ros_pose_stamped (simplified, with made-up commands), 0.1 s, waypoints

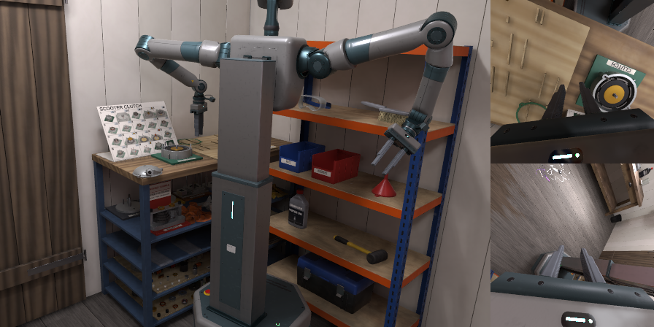R 16 -529 1045, -64 30 -71, -31 74 60, 42. L 220 536 980, 0 0 -100, -96 -29 0, 36. Base. Camera -1506 -943 1470, 80 54 -28, 57 -82 4
right_pose: {position: {x: 0.0164, y: -0.5292, z: 1.0446}, orientation: {x: 0.257, y: -0.887, z: -0.254, w: 0.287}}
right_gripper: {position: 0.0420}
left_pose: {position: {x: 0.2200, y: 0.5359, z: 0.9802}, orientation: {x: 0.802, y: -0.598, z: 0.000, w: 0.002}}
left_gripper: {position: 0.0358}
base: {forward: 0.0000, left: 0.0000, turn_left: 0.000}

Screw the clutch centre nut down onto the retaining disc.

right_pose: {position: {x: 0.0154, y: -0.5295, z: 1.0442}, orientation: {x: 0.257, y: -0.887, z: -0.255, w: 0.287}}
right_gripper: {position: 0.0426}
left_pose: {position: {x: 0.2904, y: 0.5215, z: 0.9760}, orientation: {x: 0.834, y: -0.551, z: 0.000, w: 0.000}}
base: {forward: 0.0003, left: -0.0002, turn_left: 0.001}
